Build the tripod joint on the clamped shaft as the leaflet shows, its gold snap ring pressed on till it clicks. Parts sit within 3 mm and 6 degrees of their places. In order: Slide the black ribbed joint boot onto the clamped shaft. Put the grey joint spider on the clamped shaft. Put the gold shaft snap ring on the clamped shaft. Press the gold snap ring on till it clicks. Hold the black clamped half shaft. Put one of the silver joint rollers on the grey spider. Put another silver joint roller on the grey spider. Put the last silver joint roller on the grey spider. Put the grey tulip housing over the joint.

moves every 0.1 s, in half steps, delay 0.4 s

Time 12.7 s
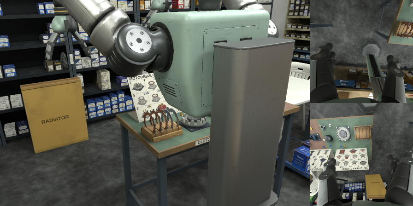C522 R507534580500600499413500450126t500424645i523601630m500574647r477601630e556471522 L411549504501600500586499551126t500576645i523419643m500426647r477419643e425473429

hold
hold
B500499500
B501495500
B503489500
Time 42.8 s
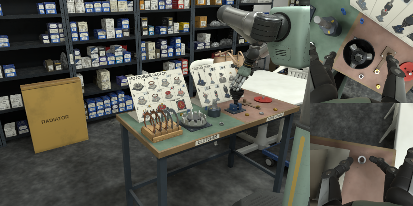C522 R664663762460582541572500569040t500470645i523603629m500528646r477601631e726554684 L634632655473595515555502584122t500571645i523397629m500431647r477397629e599518625

L548534478493506491500t500494500m500510500
L548536480493508491500t500494500m500511500
L546538484493508491500t500493500m500512497
L547538488495508491500t500492500m500512492e513550506
L548538494495508491500t500491500m500512488e507560505
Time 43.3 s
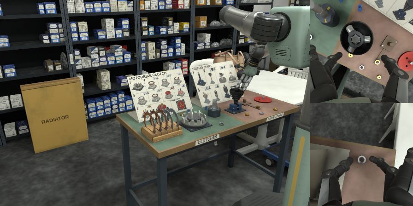C522 R664663762460582541572500569040t500470645i523603629m500528646r477601631e726554684 L646636650479597511559503581094t500559645i523397629m500447646r477397629e604522627

L546540498494508489500t500491499m500511487e508558503
L543542507494508489500t500491496m500510491e506560499
L540542511495508491500t500491493m500504495e508564497
L539544517495508491500t500491490m500503498e511564494
L535546522495506491500t500491487m500503499e517562494
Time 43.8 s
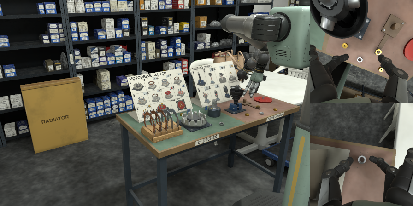C522 R664663762460582541572500569040t500470645i523603629m500528646r477601631e726554684 L659647647489599506565503576066t500549645i523397629m500466635r477397629e608535629

L532542528497506492500t500490490m500503500e521562491
L530540530499506494500t500491494m500501500e525552491
L521532523499504496500t500498503i500502502m500508498r500502502e528534494
L514524516499502496500t500505503i500500501m500501500r500500501e522528495
L509512507t500502499e507516495
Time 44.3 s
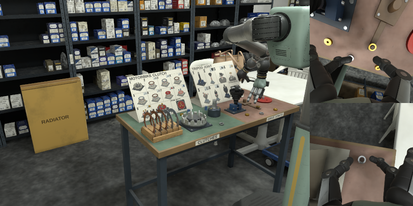C522 R664663762460582541572500569040t500470645i523603629m500528646r477601631e726554684 L669660653497600501570502571044t500534632i523397629m500472630r477397629e612553627

Lt500498497e502508498
hold
Li500499499r500499499
Lt500497499m500501500
Lt500498500m500499500
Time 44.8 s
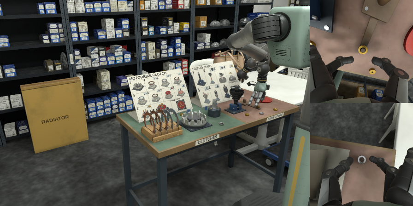C522 R664663762460582541572500569040t500470645i523603629m500528646r477601631e726554684 L673666657500600500572500570040t500532630i523398630m500475630r477398630e616559626

Lt500498500r500498498
Li500498498
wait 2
L496514502e507520495
L495530509e509536489
L497536506e513534488
L498532502
L500524498
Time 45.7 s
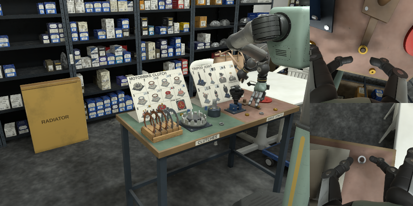C522 R664663762460582541572500569040t500470645i523603629m500528646r477601631e726554684 L673666657500600500572500570037t500528629i523399631m500473630r477399631e616560625

L499514496e505518493
L499506496
hold
hold
hold
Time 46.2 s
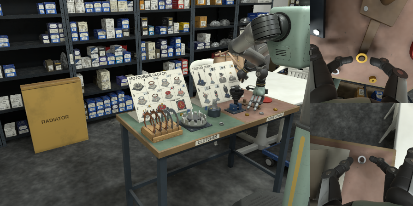C522 R664663762460582541572500569040t500470645i523603629m500528646r477601631e726554684 L673675658500600500572500570037t500528629i523399631m500473630r477399631e619567623

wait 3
Lt500497500i500498498m500503500r500498498
Lt500495500m500505500
hold
Lt500496500i500498498m500505500r500498498
Lt500497500m500505500
Lm500505500
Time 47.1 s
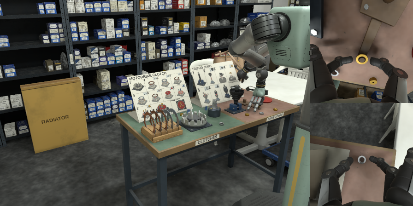C522 R664663762460582541572500569040t500470645i523603629m500528646r477601631e726554684 L672675658500600500572500570035t500527629i523399631m500474630r477399631e619568623

Lt500497500m500505501
Lt500501499m500501500
Lt500499498i500499499m500503498r500499499
Li500502501r500502501
L500496498t500497499i500504503m500505498r500504503
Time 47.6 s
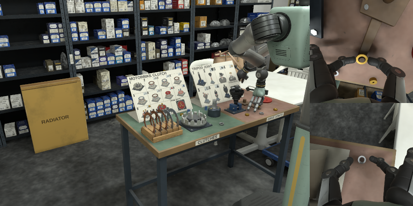C522 R664663762460582541572500569040t500470645i523603629m500528646r477601631e726554684 L672675658500600500572500570025t500523629i523400631m500481630r477400631e619568623

L500490498i500503503m500504499r500503503
L500486498i500501501r500501501
L498484498t500497500
L498480496m500504499
L499472496t500497499i500501501r500501501
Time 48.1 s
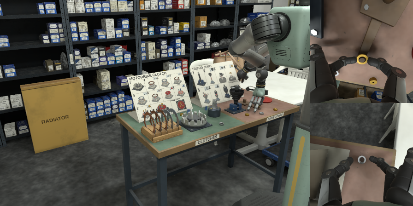C522 R664663762460582541572500569040t500470645i523603629m500528646r477601631e726554684 L672675658500600500572500570022t500522628i523406636m500483630r477406636e618567623

L499452496
L498428496t500497498
L495404495
L491388489e472422518
L481382476500504500500e466390518
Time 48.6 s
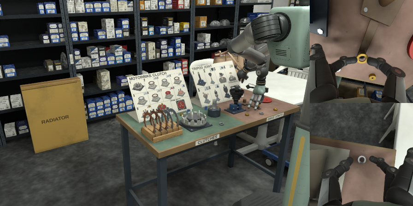C522 R664663762460582541572500569040t500470645i523603629m500528646r477601631e726554684 L672669658500600500572500570021t500522629i523406636m500483630r477405636e616564624

L469388460498510500500e455380508
L455408449498524500500e449386496
L443432447498546500500e448404487
L436450458498562500500e447428481
L434462476498566500500e447444477
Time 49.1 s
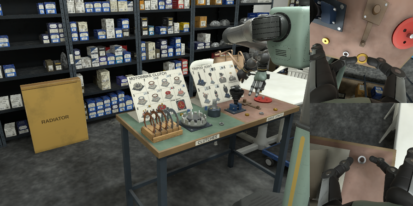C522 R664664762460582541572500569040t500470645i523603629m500528646r477601631e726554684 L670641656500600501573499568021t500522629i523406637m500483630r477406637e606540628

L435466494500568500500e448454474
L436470506500568500500e458458475
L437472514500566500500e460462475
L436476520500566500500
L434482523500562502500
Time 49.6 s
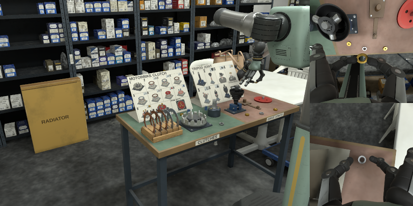C522 R663664761460582541572500569040t500470645i523603629m500528646r477601631e726554684 L654626646500600500597500526021t500522629i523406637m500483630r477406637e591520623

L436494520500556500500
L450508517500544500500
L475522507500528500500
L492522501500514502500
hold
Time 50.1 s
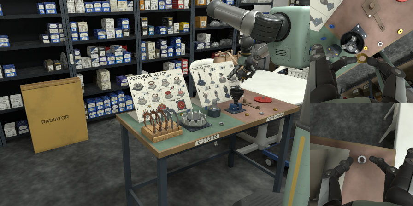C522 R664663762460582541572500569040t500470645i523603629m500528646r477601631e726554684 L637619652500600500594500466021t500522629i523406637m500483630r477406637e581511616

L501500496502502500500
hold
hold
hold
hold
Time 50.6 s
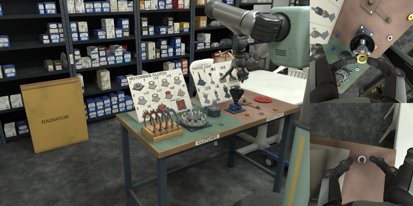C522 R664664762460582541572500569040t500470645i523603629m500528646r477601631e726554684 L631624654499600500586500449021t500522629i523406637m500483630r477406637e581513616

hold
hold
hold
L500512498
L502524502
